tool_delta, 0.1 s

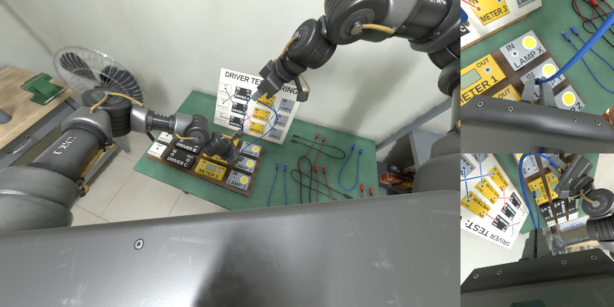R 87 357 420, -42 87 27, -53 0 -85, 3. L 49 632 338, 51 83 21, 38 0 -93, 12. Base. Camera 732, 0 87 49, 100 0 0

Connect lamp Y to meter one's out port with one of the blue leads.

R500500500500500500497 L499501502500500500488 B500500500
